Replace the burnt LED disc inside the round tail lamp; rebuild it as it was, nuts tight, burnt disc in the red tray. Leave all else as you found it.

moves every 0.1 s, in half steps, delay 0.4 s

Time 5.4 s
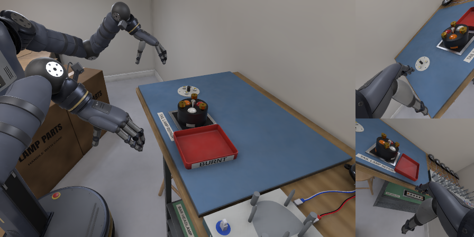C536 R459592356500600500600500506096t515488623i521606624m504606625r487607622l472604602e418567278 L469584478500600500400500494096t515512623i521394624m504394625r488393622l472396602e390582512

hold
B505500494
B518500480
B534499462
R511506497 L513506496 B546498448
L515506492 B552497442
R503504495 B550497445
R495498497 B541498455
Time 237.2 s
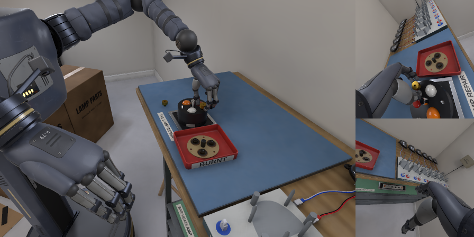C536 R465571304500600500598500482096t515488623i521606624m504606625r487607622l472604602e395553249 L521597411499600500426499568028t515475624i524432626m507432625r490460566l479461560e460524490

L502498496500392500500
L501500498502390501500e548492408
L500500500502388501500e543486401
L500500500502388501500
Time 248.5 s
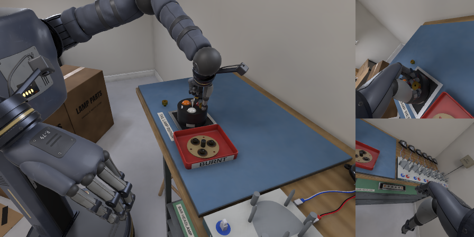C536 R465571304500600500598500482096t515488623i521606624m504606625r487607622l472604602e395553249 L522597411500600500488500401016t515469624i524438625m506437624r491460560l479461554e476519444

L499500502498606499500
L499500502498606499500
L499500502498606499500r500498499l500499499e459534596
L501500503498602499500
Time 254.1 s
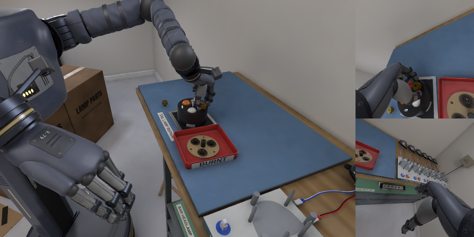C536 R465571304500600500598500482096t515488623i521606624m504606625r487607622l472604602e395554249 L522597411501600499444500417027t515474624i524432625m506432625r490460566l479461560e475528464

L500500500500408500500
L502500501500430500500e501504464
L499502502499458502500e498492474
Lm499498501
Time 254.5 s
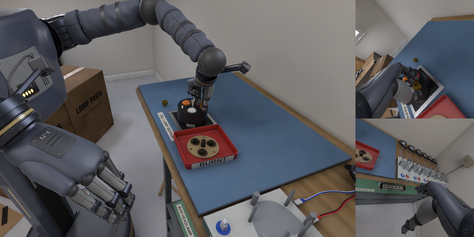C536 R465571304500600500598500482096t515488623i521606624m504606625r487607622l472604602e395553249 L521597411500600500521500402027t515474624i524432625m506432625r490460566l479461560e478527446

hold
L496502500500500500500
L499504502m499497501
Lm500497502
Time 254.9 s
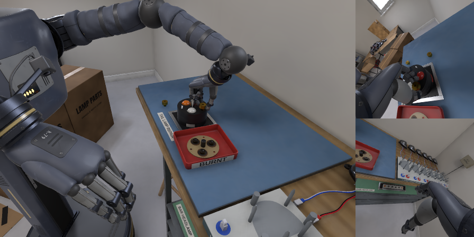C536 R465571304500600500598500482096t515488623i521606624m504606625r487607622l472604602e395554249 L522596411500600500561500421027t515474624i524432625m507434624r490460566l479461560e479528438

Lt500499500i500502500m500499501
Lt500495500i500505500m500504501
L499504502498504499500i500505500m500505500
Lt500495500i500505500m500505500
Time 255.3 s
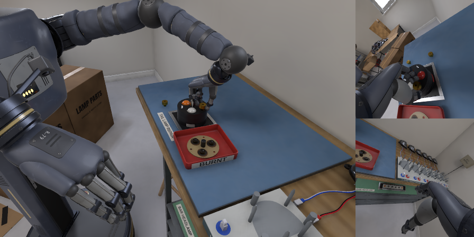C536 R465571304500600500598500482096t515488623i521606624m504606625r487607622l472604602e395553249 L522596411499600500562501421027t515474624i524432625m506434625r490460566l479461560e479528437

Lt501500500i500501500m500501500
L500500500501502498500t501493498i499503499m500503498r500500499l500500499
L501502498500504500500t501486496i499506498m500506497r500500497l501500497
L500502500500514500500t501483494i498508497m500508496
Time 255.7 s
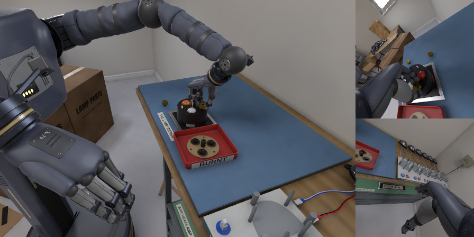C536 R465571304500600500598500482096t515488623i521606624m504606625r487607622l472604602e395553249 L522597411499600500561500421019t515471624i524436626m506437626r490460566l479461560e479528437

L500500500500528500500t501484495r500500497l501499497
L500500500500556500500i499509497m500508497r500500497l501500497
L500500500498586499500l500500498e489458526
L500500500498602499500r500500497l500500498
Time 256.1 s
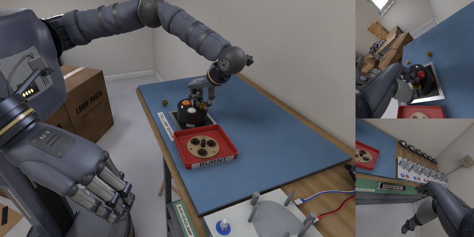C536 R465571304500600500598500482096t515488623i521606624m504606625r487607622l472604602e395553249 L522597411500600500559500419017t515469624i524437625m506438625r490460564l479461558e479527438

L500500500500606500500l500500498
L500500500500606500500r499499497l500499498
L500500500500606500500e483486579
L500500500500608500500
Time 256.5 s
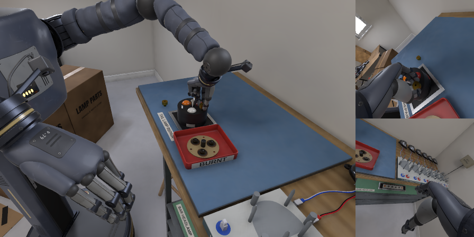C536 R465571304500600500598500482096t515488623i521606624m504606625r487607622l472604602e395553249 L521597411500600500514500401016t515469624i524437625m506438625r491460561l479461555e477522441

L500500500498608499500i498508498r500499499l500499499e477514601
L500500500498606499500
L500500500500606500500
L500500500500606500500t501484495r500499499l500499499e463530593
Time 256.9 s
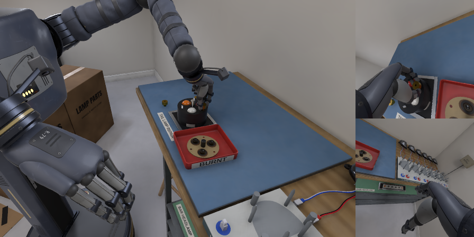C536 R465571304500600500598500482096t515488623i521606624m504606625r487607622l472604602e395553249 L521597411499600500439500421016t515469624i524437625m506438625r490459558l479460552e474516454

L500500500498604499500
L500500500498594499500
L498500499498580499500
L498500499500572500500
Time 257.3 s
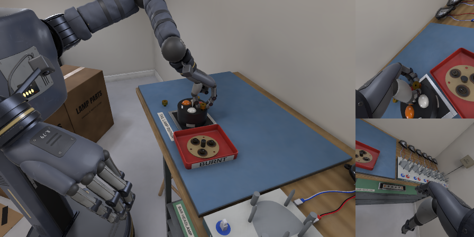C536 R465571304500600500598500482096t515488623i521606624m504606625r487607622l472604602e395554249 L521597411499600501401499488016t515469624i524437625m506438625r490459557l478459551e468519475

L500500500500570500500
L500498500498568499500
L500498500499568497500
L500498500501570498500
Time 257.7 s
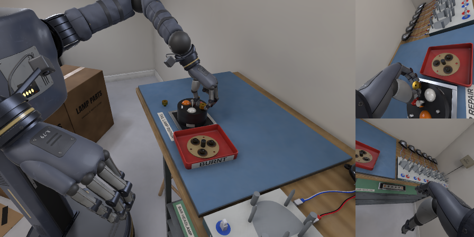C536 R465571304500600500598500482096t515488623i521606624m504606625r487607622l472604602e395553249 L521597411499600500414499551016t515469624i524437625m506438625r490458556l478458551e461525489

L500498500500576500500
L500500500500582500500
L500500500500590500500
L500500500500600500500e547524432
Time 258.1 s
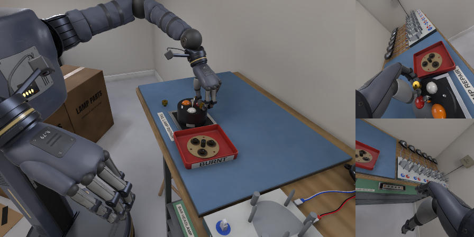C536 R465571304500600500598500482096t515488623i521606624m504606625r487607622l472604602e395554249 L522597411500600500450500586016t515469624i524437625m506439625r490458556l478458551e461530492

L501500498500608500500
L501500498501610498500
L500500500501608498500e542504393
L500500500501608498500
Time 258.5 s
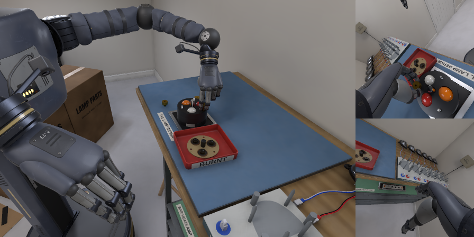C536 R465571304500600500598500482096t515488623i521606624m504606625r487607622l472604602e395553249 L522597411500600500510500600016t516469624i524437625m506439625r490458556l478458551e466540486

L500500500503592499500
L500500500502568501500
L499500502503540499500
L499500502503518499500
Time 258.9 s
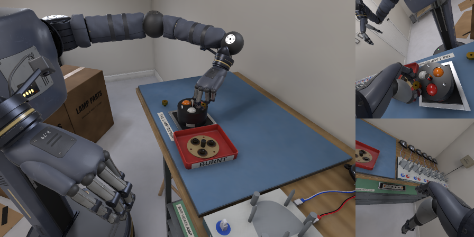C536 R465571304500600500598500482096t515488623i521606624m504606625r487607622l472604602e395553249 L522597411500600499578500562016t516469624i524437625m506439625r490458556l478458551e476543466

hold
Lt499484495m500506498r500499500
hold
hold
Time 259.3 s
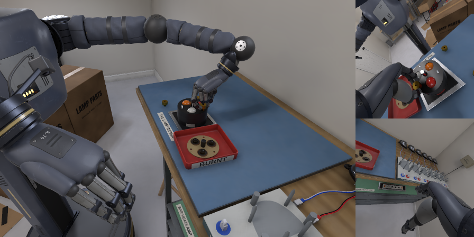C536 R465571304500600500598500482096t515488623i521606624m504606625r487607622l472604602e395554249 L522597411500600499597500524016t516469624i524437625m506439625r490458556l478458551e480543451

hold
L501500503
hold
hold
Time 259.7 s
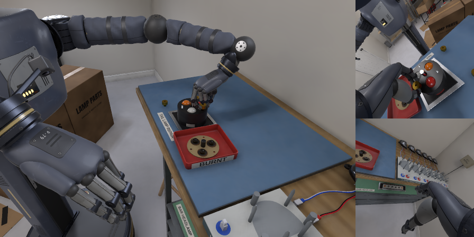C536 R465571304500600500598500482096t515488623i521606624m504606625r487607622l472604602e395554249 L522597411500600500597500523016t515469624i524437625m506439625r490457556l478458551e480543450

Lt500486496
L499500502501496498500t500494498i499504499m500503499
L499500502500482500500t500501500i500499500m500499500
L501500503500464500500t500502500i500498500m500498500e494496533
L502500501500436500500t500502500i500497500m500497500
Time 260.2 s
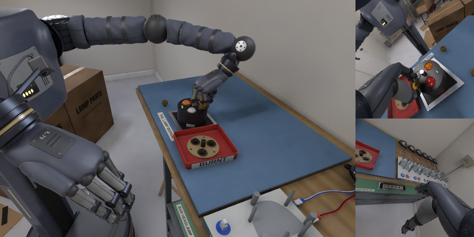C536 R465571304500600500598500482096t515488623i521606624m504606625r487607622l472604602e395554249 L522597411500600500597500523016t515469624i524437625m506438625r490457556l478458551e480543450

L499500502498410499500t501503500i500496500m500497500e477496596
L499500502498396499500
L499498502500392500500t500501500e453488611
L497496501498392499500
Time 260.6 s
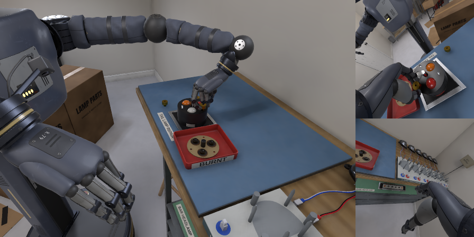C536 R465571304500600500598500482096t515488623i521606624m504606625r487607622l472604602e395554249 L522597411500600500593500536020t514471624i524436625m506437626r490457556l478458551e479543454

L498496499498392499500m500498500r500501501l500501501
L498498499498400499500r500501502e452472570
L499498497498410499500r500501502l501501502e463458546
L497498496498420499500t500501500r500501504l501501504e469446529
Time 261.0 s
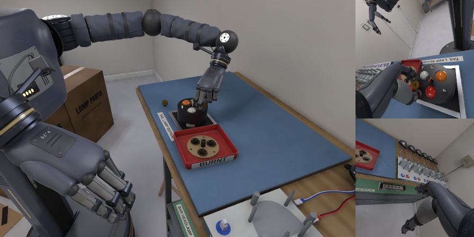C536 R465571304500600500598500482096t515488623i521606624m504606625r487607622l472604602e395553249 L522597411500600501547499588026t515473624i524432625m507434626r490457556l478458551e473542475

L496498498498428499500r500501504l500501503
L498498499498434499500l500501505
L500500500499436502500r500500502e495470497
L498502499499436502500r500500502l501501504e502496496
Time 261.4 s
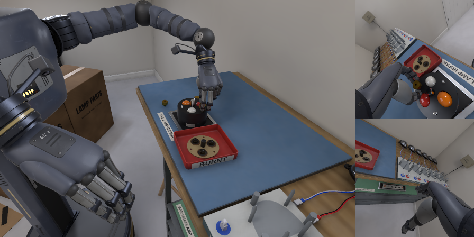C536 R465571304500600500598500482096t515488623i521606624m504606625r487607622l472604602e395553249 L522597411500600501475499597027t514473624i524432625m507432626r490458558l478459552e463536490

L498502499500434500500r500500502l501500502e504516500
L502500501500430500500r500500502e514524491
L503498499500418500500r500500502
L501498498500406500500
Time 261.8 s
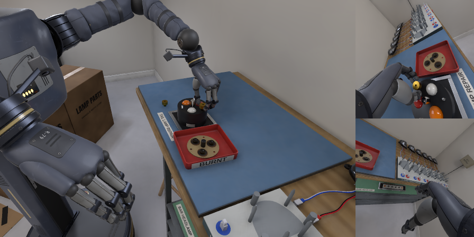C536 R465571304500600500598500482096t515488623i521606624m504606625r487607622l472604602e395553249 L521597411500600500431500573028t514474624i524432625m507432626r490459562l478461557e460526491

L501500498500398500500e541482431
L501500498502394501500
L501500498502392501500
L501500498502392501500e541502409
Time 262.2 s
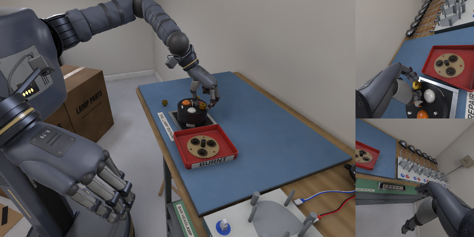C536 R465571304500600500598500482096t515488623i521606624m504606625r487607622l472604602e395553249 L521597411499600500404499528028t514474624i524432625m507432626r490459565l479461559e463530489

L500500500502392501500
L500500500502392501500e528508411
L498502499501392503500e520500414
L501500498501394503500e511488418
